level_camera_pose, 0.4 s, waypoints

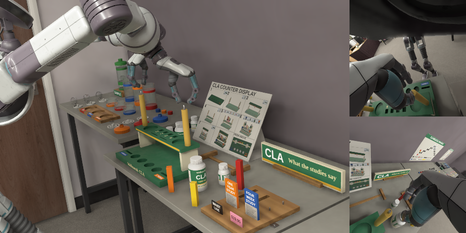R -5 411 1567, 2 100 -1, 92 -2 -40, 28, tips 21 33 153, 34 82 154, 9 82 155. L -204 409 1932, 0 100 1, 66 -1 75, 26, tips 22 -35 153, 34 -81 155, 9 -81 154. Base. Camera 744, -3 29 96, 99 10 0
R499603642502600499592498460028t500500500i500500500m500500500 L449602733500600501566499575026t500500500i500500500m500500500 B500500500

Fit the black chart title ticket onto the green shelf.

R504615621507600499599493485028m501500500 L449601737500600500500500600026
